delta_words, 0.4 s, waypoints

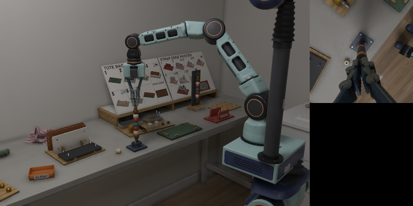R -96 441 1436, 0 100 0, 100 0 -1, 3. Base. Camera 677, 0 30 95, 100 1 0

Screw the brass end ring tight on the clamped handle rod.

R left 1 away 1 tipnear 1 cw 51 close 3
